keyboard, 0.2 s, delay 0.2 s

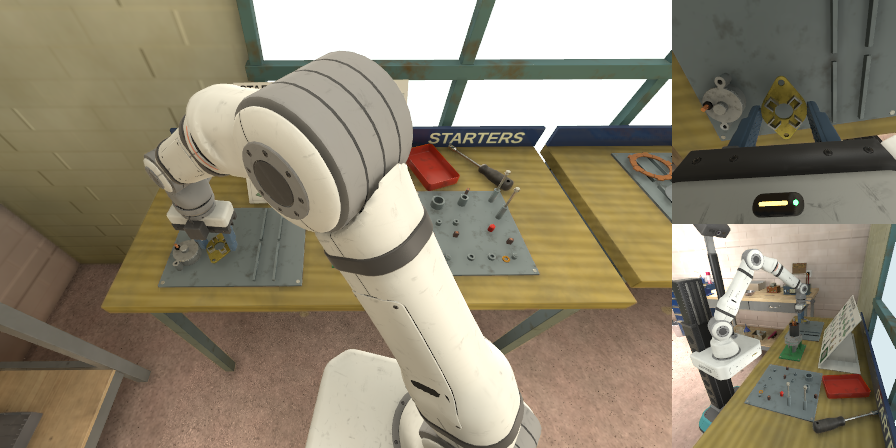R -259 543 369, 0 100 0, 100 0 -8, 55. Camera 605, 0 79 61, 100 0 0

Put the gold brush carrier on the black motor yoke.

> d39 r29 w5 x8
